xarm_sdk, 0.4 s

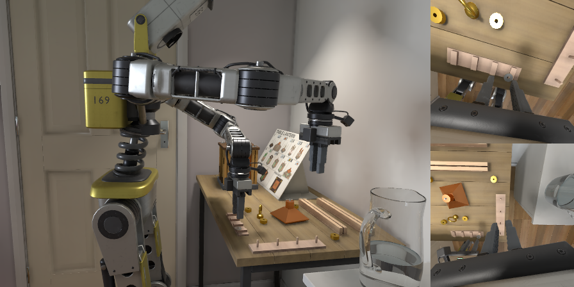R 535 -138 1015, 0 0 -100, 38 -92 0, 16. L 332 -25 841, 0 1 -100, 20 -98 -1, 33. Base. Camera 219 -959 1199, 4 99 -14, 100 -4 2
right.set_servo_cartesian([535.3, -137.6, 1015.2, -179.8, 0.0, 22.6])
right.set_gripper_position(121)
left.set_servo_cartesian([331.6, -25.3, 841.1, -179.6, 0.2, 11.3])
left.set_gripper_position(258)
base.move(0.0, 0.0, 0.0)

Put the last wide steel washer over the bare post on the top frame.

right.set_servo_cartesian([535.3, -137.5, 1015.2, -179.8, 0.0, 22.6])
left.set_servo_cartesian([332.1, -43.1, 833.2, -180.0, -0.2, 8.8])
